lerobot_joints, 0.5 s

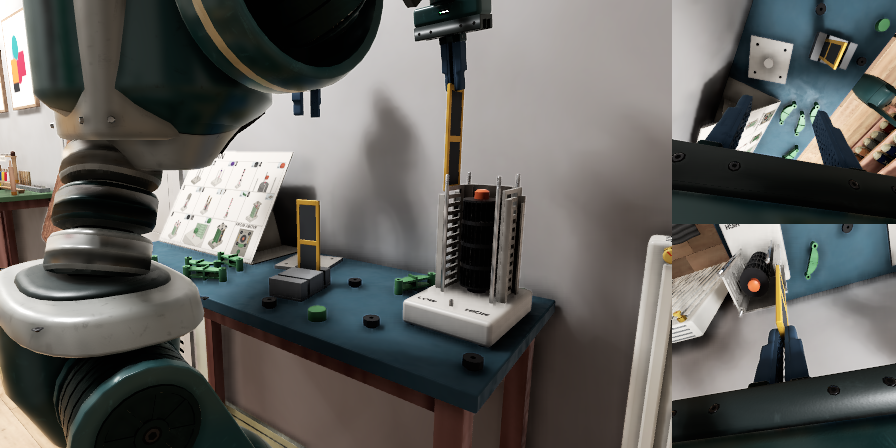R joints 135 31 -116 102 -63 77 55, 458 -123 387, 21 1 -98, -10 100 -1, 4. L joints 134 47 -119 104 -61 88 -18, 429 225 362, 0 0 -100, -93 -38 0, 66. Torso joints 398. Base. Camera -184 -521 285, 67 72 -18, 73 -68 0
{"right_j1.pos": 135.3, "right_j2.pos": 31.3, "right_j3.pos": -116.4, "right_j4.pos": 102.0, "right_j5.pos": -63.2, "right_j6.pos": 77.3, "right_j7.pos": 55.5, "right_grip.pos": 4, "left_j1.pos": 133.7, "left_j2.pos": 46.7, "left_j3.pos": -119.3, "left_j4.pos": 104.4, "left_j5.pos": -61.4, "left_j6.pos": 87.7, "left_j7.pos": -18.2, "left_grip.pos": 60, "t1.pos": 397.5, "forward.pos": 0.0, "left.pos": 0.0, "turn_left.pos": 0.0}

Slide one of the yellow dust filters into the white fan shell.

{"right_j1.pos": 134.3, "right_j2.pos": 31.5, "right_j3.pos": -117.0, "right_j4.pos": 103.3, "right_j5.pos": -64.5, "right_j6.pos": 75.9, "right_j7.pos": 56.5, "right_grip.pos": 0, "left_j1.pos": 133.7, "left_j2.pos": 46.7, "left_j3.pos": -119.3, "left_j4.pos": 104.4, "left_j5.pos": -61.4, "left_j6.pos": 87.7, "left_j7.pos": -18.1, "left_grip.pos": 60, "t1.pos": 397.5, "forward.pos": -0.1, "left.pos": 0.2, "turn_left.pos": 0.0}
